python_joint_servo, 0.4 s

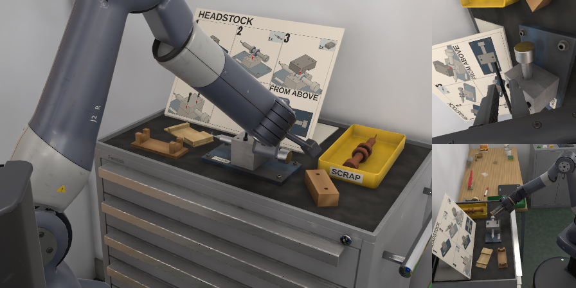R joints 68 32 100 92 44 -24, 400 -428 104, 85 -25 -45, -39 27 -88, 18. Torso joints 531. Base. Camera -567 -170 526, 90 -13 -42, -14 -99 2
arm.servo_j([1.187, 0.560, 1.737, 1.613, 0.773, -0.423])
arm.gripper.move(0.018)
torso.move(0.531)
base.move(0.000, 0.000, 0.000)

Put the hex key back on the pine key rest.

arm.servo_j([1.183, 0.579, 1.722, 1.619, 0.788, -0.426])
